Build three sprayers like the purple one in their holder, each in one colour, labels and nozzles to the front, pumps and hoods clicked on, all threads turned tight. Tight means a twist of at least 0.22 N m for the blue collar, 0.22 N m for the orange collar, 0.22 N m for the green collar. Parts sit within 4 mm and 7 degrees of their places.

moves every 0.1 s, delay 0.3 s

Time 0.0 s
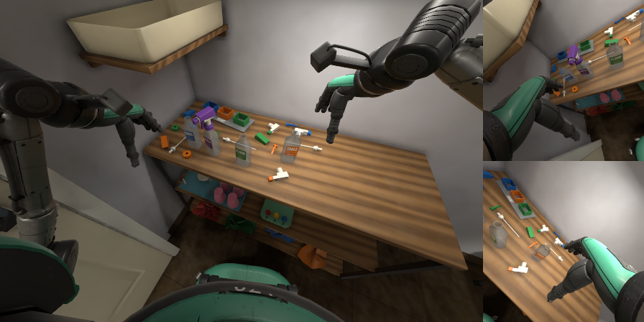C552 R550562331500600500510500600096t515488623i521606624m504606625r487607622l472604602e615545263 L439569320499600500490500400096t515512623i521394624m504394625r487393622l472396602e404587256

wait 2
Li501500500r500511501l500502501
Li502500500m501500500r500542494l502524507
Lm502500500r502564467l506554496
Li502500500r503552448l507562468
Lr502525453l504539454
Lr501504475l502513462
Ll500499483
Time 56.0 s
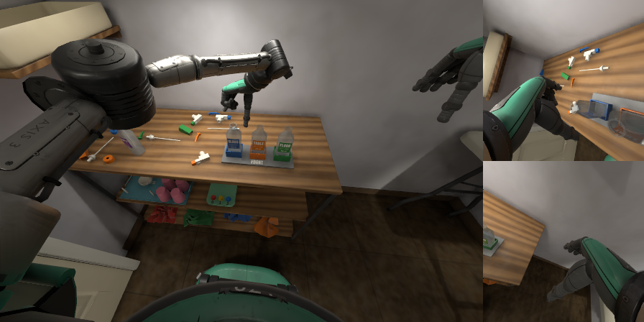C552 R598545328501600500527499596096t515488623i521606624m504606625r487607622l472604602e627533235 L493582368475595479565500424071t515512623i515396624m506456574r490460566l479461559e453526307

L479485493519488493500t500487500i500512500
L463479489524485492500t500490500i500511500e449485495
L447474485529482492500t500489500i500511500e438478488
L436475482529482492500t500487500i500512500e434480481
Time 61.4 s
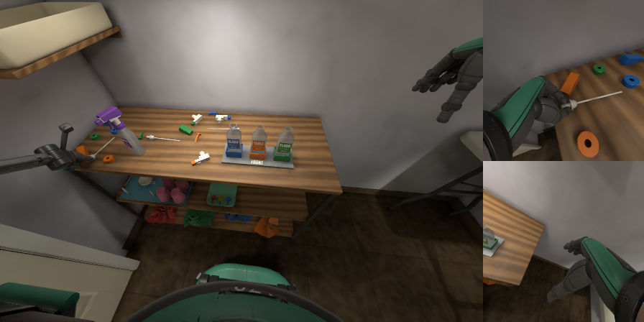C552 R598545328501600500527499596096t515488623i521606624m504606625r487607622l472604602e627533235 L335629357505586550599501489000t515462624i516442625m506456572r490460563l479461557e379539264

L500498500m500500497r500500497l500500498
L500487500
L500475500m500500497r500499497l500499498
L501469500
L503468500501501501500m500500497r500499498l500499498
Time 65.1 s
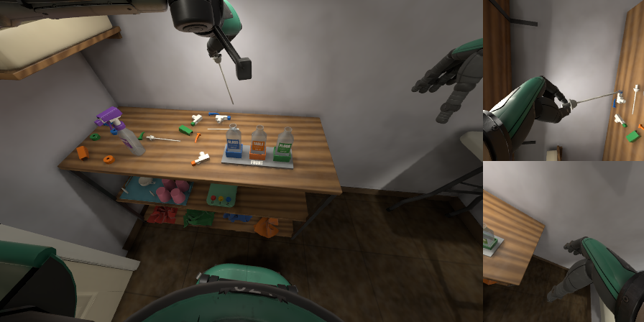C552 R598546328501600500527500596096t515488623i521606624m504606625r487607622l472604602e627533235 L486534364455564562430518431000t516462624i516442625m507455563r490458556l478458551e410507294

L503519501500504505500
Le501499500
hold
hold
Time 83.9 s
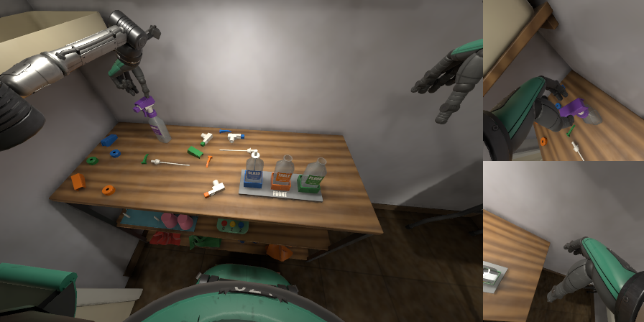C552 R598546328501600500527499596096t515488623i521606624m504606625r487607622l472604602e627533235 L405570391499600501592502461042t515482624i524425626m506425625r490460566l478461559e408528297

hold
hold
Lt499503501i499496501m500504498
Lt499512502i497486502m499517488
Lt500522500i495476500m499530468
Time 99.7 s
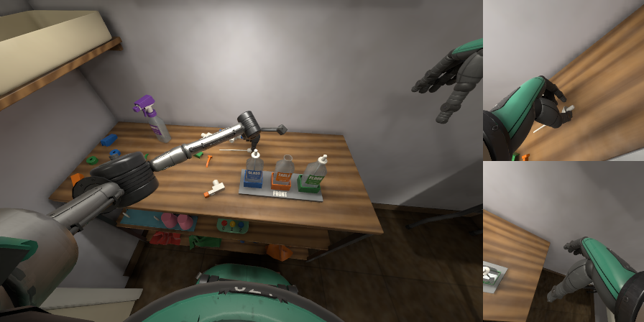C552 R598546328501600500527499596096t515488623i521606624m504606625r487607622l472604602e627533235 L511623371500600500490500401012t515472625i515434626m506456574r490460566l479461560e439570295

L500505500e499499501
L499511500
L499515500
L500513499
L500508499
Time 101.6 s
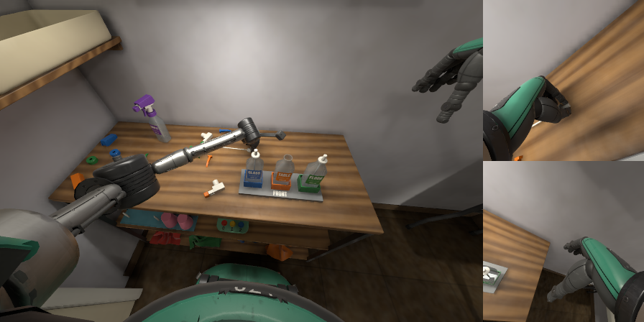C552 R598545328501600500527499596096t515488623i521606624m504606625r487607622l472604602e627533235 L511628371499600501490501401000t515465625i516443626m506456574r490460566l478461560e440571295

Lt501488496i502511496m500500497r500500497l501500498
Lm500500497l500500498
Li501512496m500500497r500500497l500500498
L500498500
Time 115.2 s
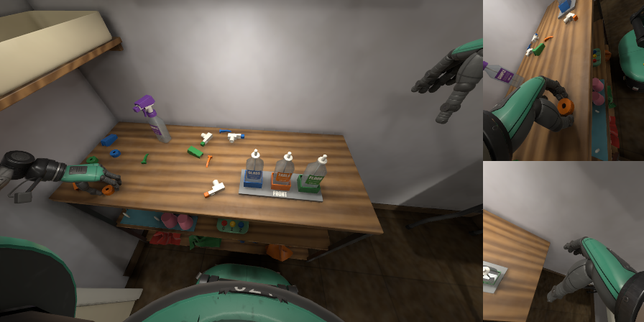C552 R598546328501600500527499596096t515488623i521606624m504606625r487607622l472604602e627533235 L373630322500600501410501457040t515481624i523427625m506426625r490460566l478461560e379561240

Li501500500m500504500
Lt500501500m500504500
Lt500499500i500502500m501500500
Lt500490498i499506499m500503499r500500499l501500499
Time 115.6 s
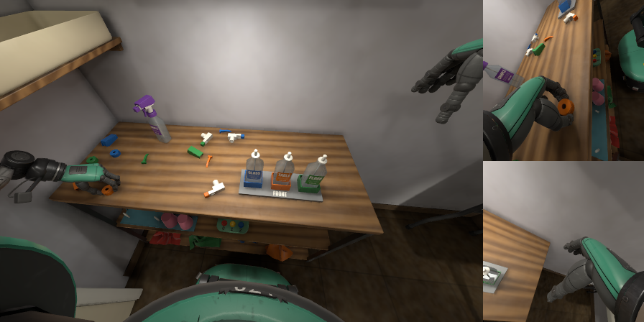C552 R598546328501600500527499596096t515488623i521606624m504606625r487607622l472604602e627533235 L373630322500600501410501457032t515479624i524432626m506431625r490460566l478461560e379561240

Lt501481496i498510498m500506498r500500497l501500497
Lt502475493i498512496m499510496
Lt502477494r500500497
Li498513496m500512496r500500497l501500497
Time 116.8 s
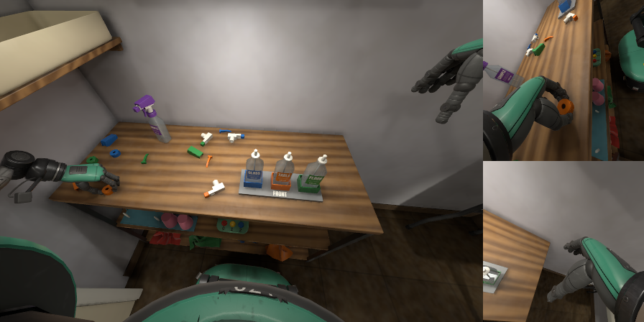C552 R598546328501600500527499596096t515488623i521606624m504606625r487607622l472604602e627533235 L373629322500600501410501457028t515477624i524434625m506433625r490460559l479461553e379561240

L522470490490497497500i499512497r499499499l500499499
L537469486485496495500
L551472483482496493500
L559477483483496492500r500499499l500499499e498494496
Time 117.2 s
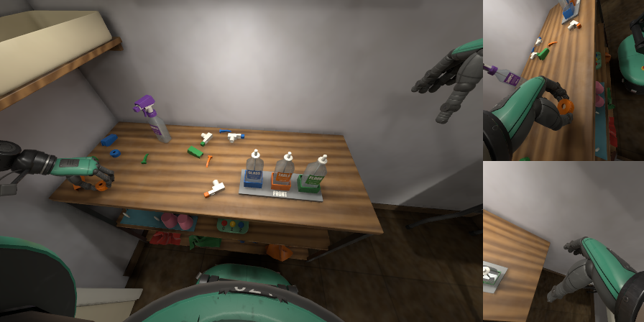C552 R598546328501600500527499596096t515488623i521606624m504606625r487607622l472604602e627533235 L376618321501600496411499455028t515477624i524434625m506433625r490459557l479460552e377556237

L564481484484496491500e499497497
L566483486486495491500e499498499
L567484489488494491500e500501500
L567483492490493492500e500500502
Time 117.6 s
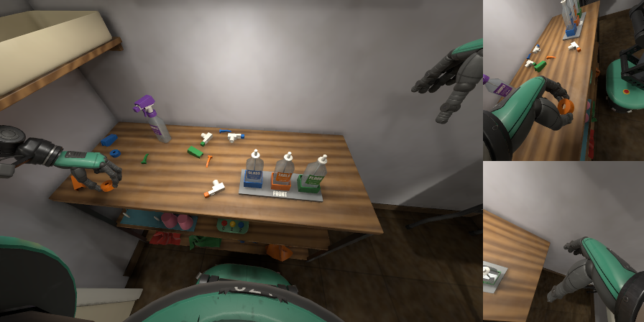C552 R598546328501600500527499596096t515488623i521606624m504606625r487607622l472604602e627533235 L397607314511596474413496451028t515477624i525435626m506433625r490458556l478459551e376554235

L567482496493492492500e500499504
L567482497494490493500e499497506
L567481500496488494500e498493509
L565481502497488495500e497488514
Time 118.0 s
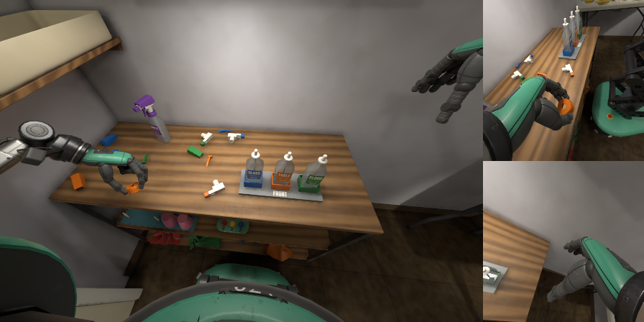C552 R598545328501600500527499596096t515488623i521606624m504606625r487607622l472604602e627533235 L421601309522590461416497445028t515477624i525435626m506433625r490458556l478458551e376553235

L553483503499489496500e497484515
L540487503500490498500
L533489504501491499500
L531489504501492499500e500490514
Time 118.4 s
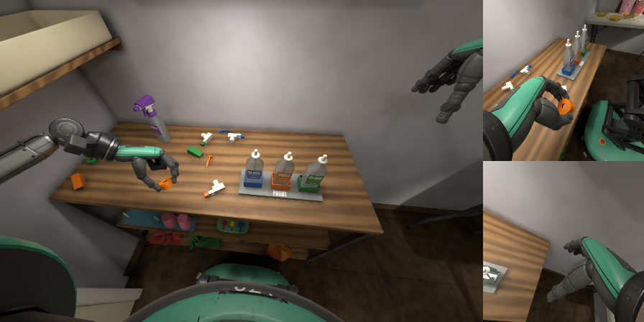C552 R598545328501600500527499596096t515488623i521606624m504606625r487607622l472604602e627533235 L452592309535584460426499433028t515477624i525435626m506433625r490458556l478458551e374547241

L536487505501490500500e506519513
L544484507501488501500e514544518
L550481508501485502500e523550528
L556478510502482504500e535550542
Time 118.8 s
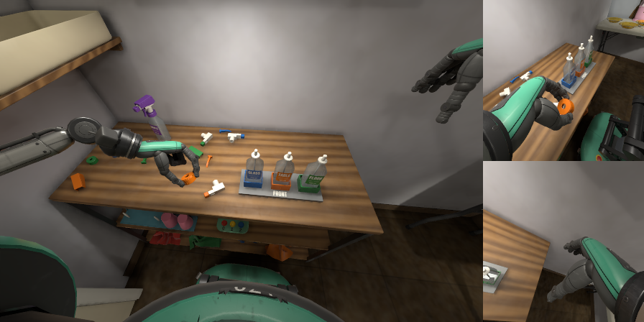C552 R598546328501600500527499596096t515488623i521606624m504606625r487607622l472604602e627533235 L466588310540584464434499424028t515477624i525435626m506433625r490458556l478458551e375545247

L562476512503478507500
L565473515503475510500
L565472517503472512500
L565474517502470515500
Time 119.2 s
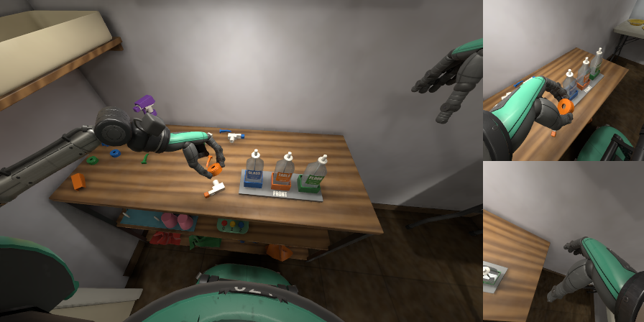C552 R598546328501600500527499596096t515488623i521606624m504606625r487607622l472604602e628533235 L484582313543586473450498414028t515477624i525435626m506433625r490458556l478458551e383561257

L563478517502468517500t503477494m499511496r500499500e604474568
L553486514501470518500e589456551
L543493511500473517500e569441537
L535499510499475516500e555428526
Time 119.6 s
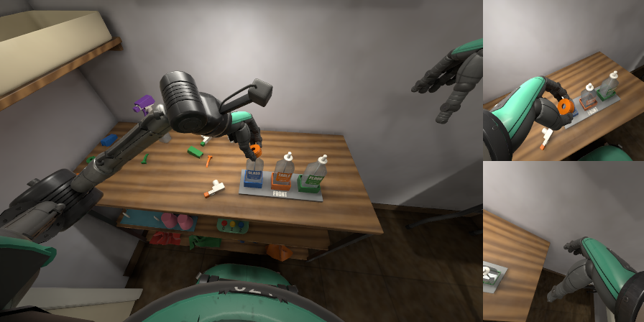C552 R598546328501600500527499596096t515488623i521606624m504606625r487607622l472604602e627533235 L513570321534594493491495400028t515477624i525435626m506433625r490458556l478458551e427567294

L526507510499478514500e545433515
L518514509499481511500e538452504
L511521505499485508500e528475499
L507523502499489505500e521488497
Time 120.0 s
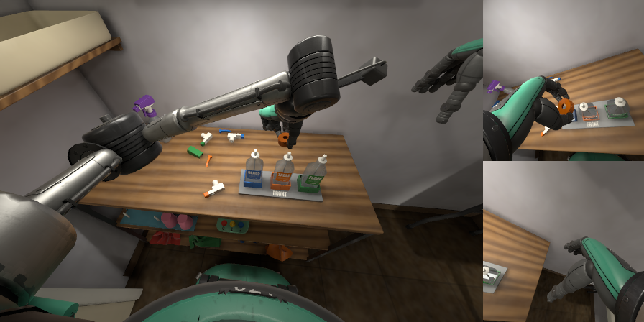C552 R598546328501600500527499596096t515488623i521606624m504606625r487607622l472604602e627533235 L529568326511599501530497405028t516476624i525434626m506433625r490457556l478458551e452541306

L503516501500494503500
hold
hold
L499500499
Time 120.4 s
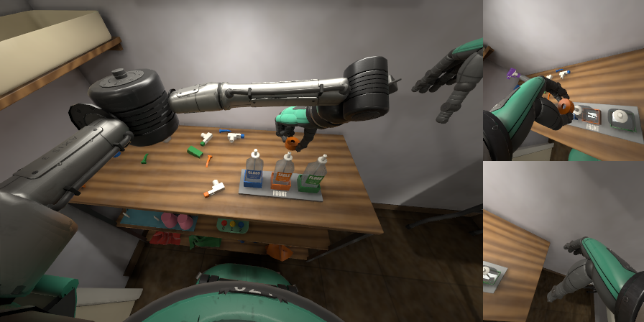C552 R598546328501600500527499596096t515488623i521606624m504606625r487607622l472604602e627533235 L534577328500600500548500412028t516476624i525434626m506433625r490457556l478458551e461534305

L500501500
L500507500e498497501
L500514500499500499500e499494501
L500518500e498493501
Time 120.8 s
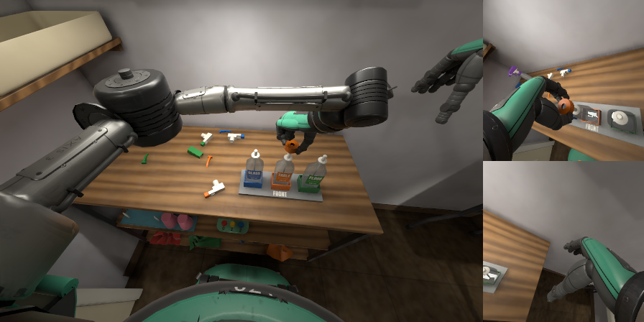C552 R598546328501600500527499596096t515488623i521606624m504606625r487607622l472604602e627533235 L534577328500600501548501413028t516476624i525434626m506433625r490457556l478458551e461535306

L500516501e500498500
L500514500e501503499
L500510500500501500500
L500507500500507500500
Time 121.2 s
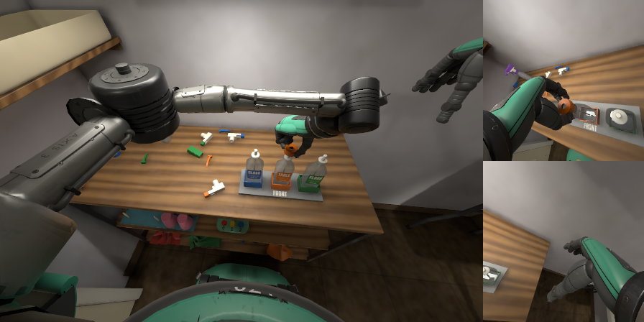C552 R598545328501600500527499596096t515488623i521606624m504606625r487607622l472604602e627533235 L534583328501600500548500413028t516476624i525434626m506433625r490457556l478458551e461532306

L499506500500513500500
L499505499500517500500
L500504500500520500500
L500503500500526500500
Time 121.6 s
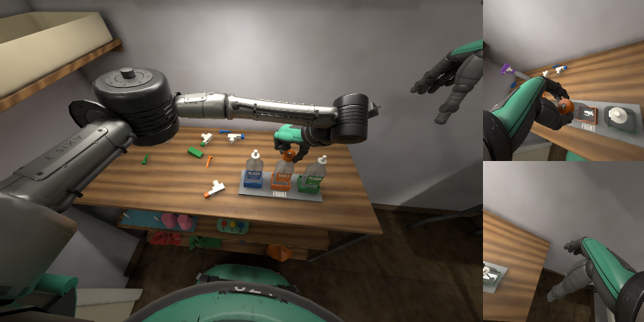C552 R598546328501600500527500596096t515488623i521606624m504606625r487607622l472604602e627533235 L534588328500600500543500410028t516476624i525434626m506433625r490457556l478458551e459534306

L500503500500534500500e470493504
L500504499500541500500t500477493
L499504499500543500500
L499503500499530500500
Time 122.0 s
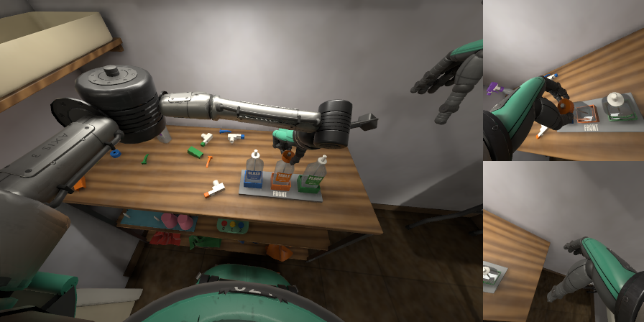C552 R598546328501600500527499596096t515488623i521606624m504606625r487607622l472604602e627533235 L534589329500600500512500401028t517477624i525435626m505433625r490457556l478458551e450532307

L499503500499513500500
hold
hold
L500499500
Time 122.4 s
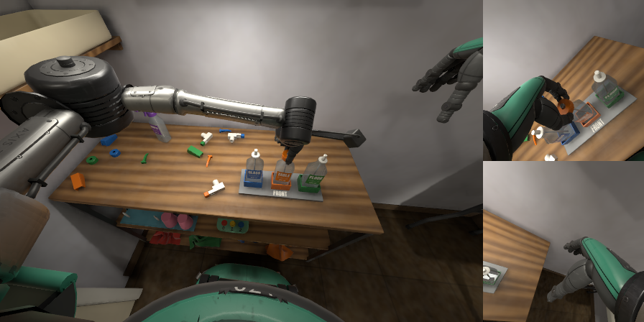C552 R598545328501600501527499596096t515488623i521606624m504606625r487607622l472604602e628533235 L534588328500600501465501406027t517477624i525435625m505433624r490457556l478458551e440531307

L500496501499496500500e503495500
L500497501500479500500e518496500
L500498501500460500500
L501499499500454500500
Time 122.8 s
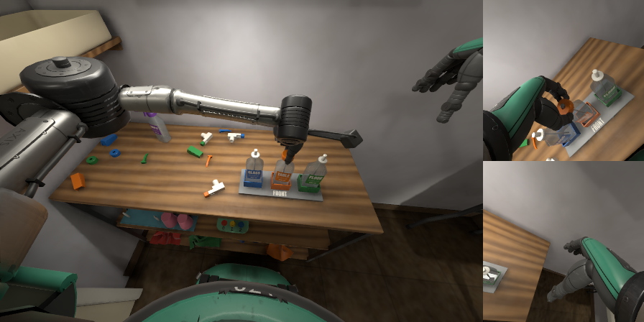C552 R598545328501600500527499596096t515488623i521606624m504606625r487607622l472604602e627533235 L534588328500600501464501407027t517477624i525435626m505433625r490457556l478458551e439531307

L501500499500460500500e536506498
L500502500500482500500
L499504500501505501500
L498503500500524501500
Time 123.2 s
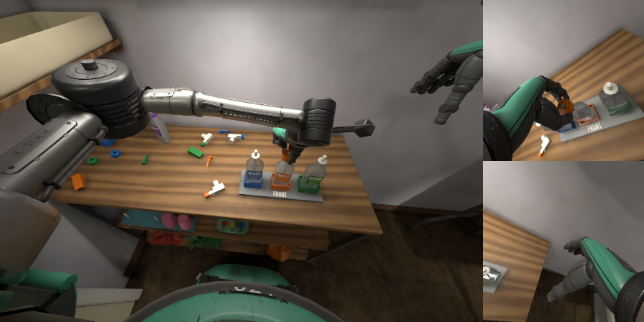C552 R598546328501600500527500596096t515488623i521606624m504606625r487607622l472604602e627533235 L534588329501600500514500401027t516476624i525435626m505433625r490457556l478458551e453533307

L499503499500533500500
L500501500500537499500e467495501
L500501500500535500500
L500500500500523500500
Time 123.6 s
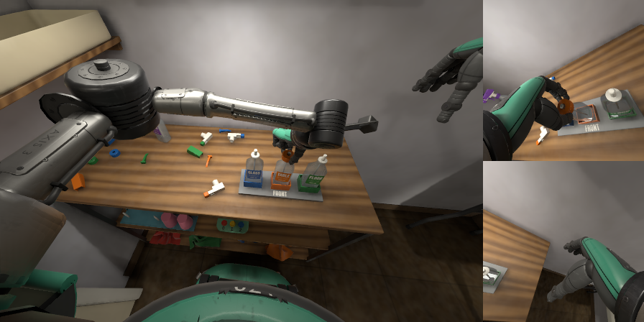C552 R598545328501600500527499596096t515488623i521606624m504606625r487607622l472604602e627533235 L534589328500600500503500400027t516476624i525435626m505433625r490457556l478458551e448532307

hold
hold
hold
L500500499500507500500
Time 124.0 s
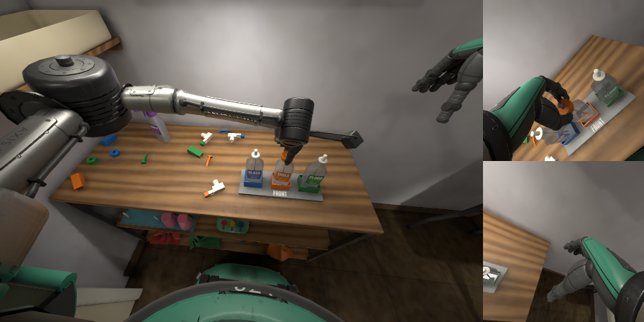C552 R598545328501600500527499596096t515488623i521606624m504606625r487607622l472604602e627533235 L534589328500600501464500407027t516476624i525435626m505433625r490457556l478458551e440531307

L500500499500516500500
L499501499500532500500e477498497
L499501499500546500500
L499500499500550499500t500478494i497512496m501511496e477492496
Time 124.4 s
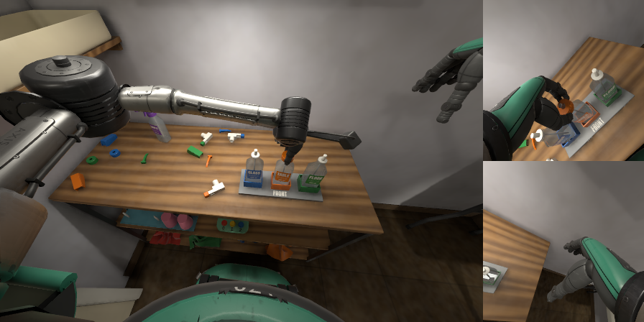C552 R598545328501600500527499596096t515488623i521606624m504606625r487607622l472604602e627533235 L534589328500600501458500409027t516476624i525435626m505433625r490457556l478458551e437531307

L499500500500547499500
L500500501500544499500
L500500501499543500500
L500500501499543500500e509516501
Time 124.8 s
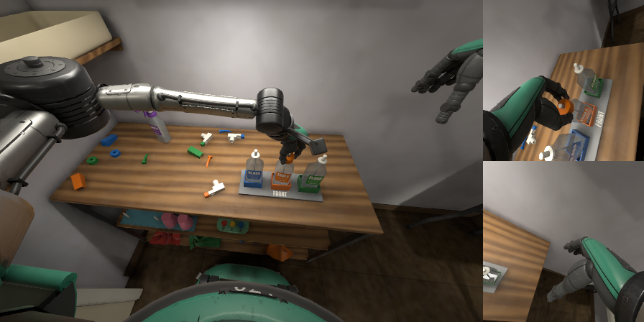C552 R598546328501600500527499596096t515488623i521606624m504606625r487607622l472604602e628533235 L534589328499600501414500449028t516476624i524435625m506433625r490457556l478458551e429529306

L499500500499546500500
L500500500500551500500e530517503
L500500500499555500500
L501500500499557500500
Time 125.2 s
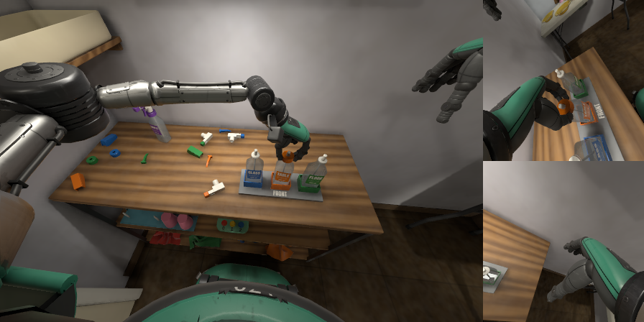C552 R598545328501600500527499596096t515488623i521606624m504606625r487607622l472604602e627533235 L534590328499600501400499508028t516477624i524435625m507433625r490457556l478458551e432535306

L500500500499557500500e562501497
L500500499500557500500
L500500499500558501500
L500500499500558501500
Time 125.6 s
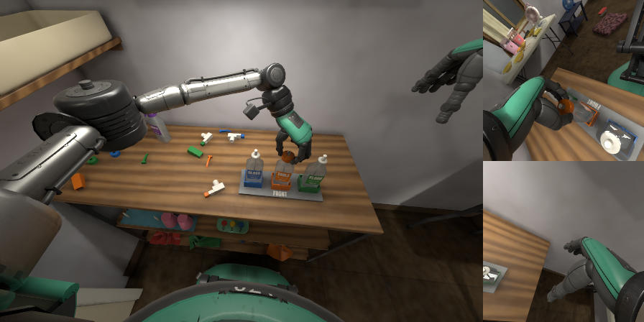C552 R598546328501600500527499596096t515488623i521606624m504606625r487607622l472604602e627533235 L534590328500600501426499567028t516477624i524435625m507433625r490457556l478458551e446539307

L500500499500544502500
L500499499500522502500
hold
hold
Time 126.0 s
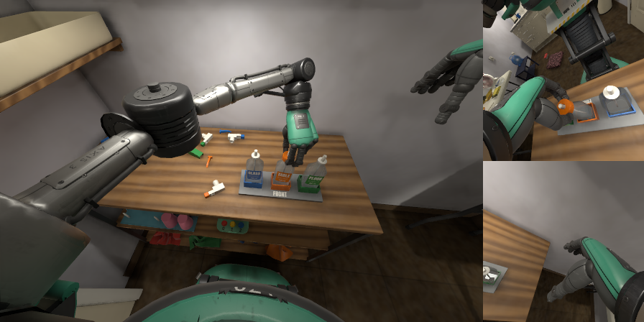C552 R598546328501600500527499596096t515488623i521606624m504606625r487607622l472604602e627533235 L534590328502600500506500600028t516477624i524435625m507433625r490457556l478458551e479537299

hold
hold
hold
Lt500484496i499508498m499507498
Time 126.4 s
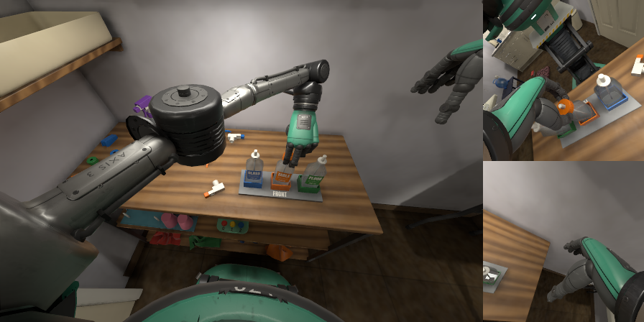C552 R598546328501600500527499596096t515488623i521606624m504606625r487607622l472604602e628533235 L534590328500600500516500599028t515477624i524435625m507433625r490457556l478458551e481536297

Lt500495499i500502499m500502499
Lt500501500i500499500m500499500
Lt500501500i500499500m501499500
Lt500502500i499498500m500498500
Lt500502500i500498500m500498500
